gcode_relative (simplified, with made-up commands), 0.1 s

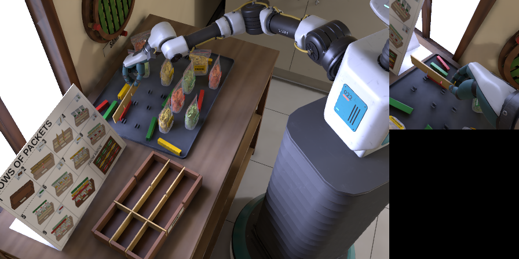R 447 -604 915, 15 21 -97, 80 -60 0, 0, tips 17 44 123, 21 59 124, 5 55 121, -10 40 67, -22 39 60. Base. Camera 721 389 2044, -27 -51 -82, -89 46 0

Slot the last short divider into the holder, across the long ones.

G91 G1 X0.8 Y10.6 Z4.4 A0.5 B-0.1 C3.8 S0.0
